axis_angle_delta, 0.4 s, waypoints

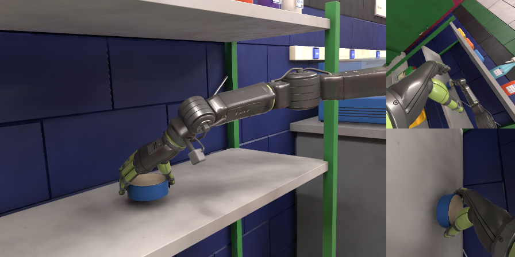R 711 -404 887, -9 -50 -86, 99 -13 -2, 96, tips 1 0 124, 21 120 115, 2 112 123, -19 104 120, -30 117 93. L 404 57 1138, 16 -99 6, -99 -16 3, 96, tips 15 12 123, 21 -106 124, 4 -106 125, -13 -107 122, -28 -104 102. Camera 853 382 1151, -30 -94 -15, -95 31 -5

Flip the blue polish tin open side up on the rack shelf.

right position: 0.0 -0.1 -0.5; rotation: 0.98 0.20 0.00 0.6; gripper: 8.6; thumb: -0.2 2.0 0.2; index: 0.0 0.0 0.0; middle: 0.2 -1.5 0.2; ring: 0.0 -1.3 0.2; little: 0.2 0.0 0.0
left position: 0.0 0.0 0.0; rotation: -0.50 -0.86 0.14 0.1
